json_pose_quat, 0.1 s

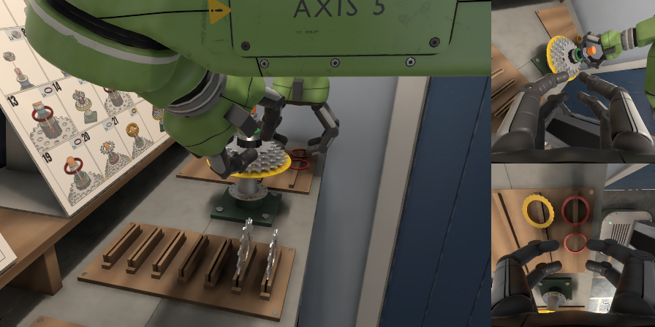R 465 -218 36, 0 0 -100, -100 -1 0, 35, tips 18 -26 130, 18 26 130, -18 26 131, -18 -26 131. L 498 23 147, -9 -82 -56, -49 -46 74, 13, tips 19 15 146, 18 -14 146, -18 -15 146, -18 14 146. Base. Camera 397 434 300, 22 -89 -41, -97 -24 2
{"right": {"position": [0.465, -0.218, 0.036], "rotation": [0.001, -0.709, 0.705, 0.001], "gripper": 0.035, "thumb": [0.018, -0.026, 0.130], "index": [0.018, 0.026, 0.130], "middle": [-0.018, 0.026, 0.131], "ring": [-0.018, -0.026, 0.131]}, "left": {"position": [0.498, 0.023, 0.147], "rotation": [0.459, 0.850, -0.245, 0.081], "gripper": 0.013, "thumb": [0.019, 0.015, 0.146], "index": [0.018, -0.014, 0.146], "middle": [-0.018, -0.015, 0.146], "ring": [-0.018, 0.014, 0.146]}, "base": [0.000, 0.000, 0.000]}

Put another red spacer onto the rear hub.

{"right": {"position": [0.461, -0.221, 0.027], "rotation": [0.002, -0.709, 0.705, -0.001], "gripper": 0.036, "ring": [-0.018, -0.025, 0.131]}, "left": {"position": [0.495, 0.038, 0.146], "rotation": [0.398, 0.840, -0.356, 0.093], "ring": [-0.018, 0.013, 0.146]}, "base": [0.000, 0.000, -0.001]}
